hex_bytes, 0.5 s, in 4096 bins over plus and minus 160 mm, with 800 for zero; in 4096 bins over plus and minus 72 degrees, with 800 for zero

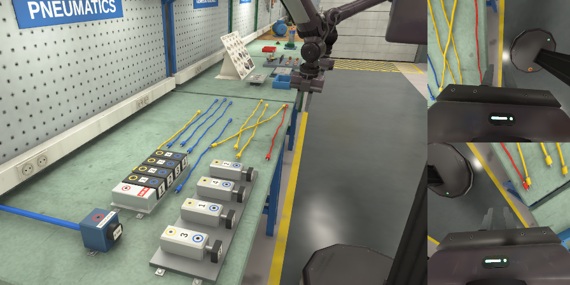R 463 372 1392, -13 99 0, -64 -8 76, 22. L 325 374 1078, -2 99 13, 92 7 -38, 22. Base. Camera 510, 0 43 90, 100 0 0

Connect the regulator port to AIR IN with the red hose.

B1D9D69D3783573578CDE1E95C18DC7D45697F0CDC800800800
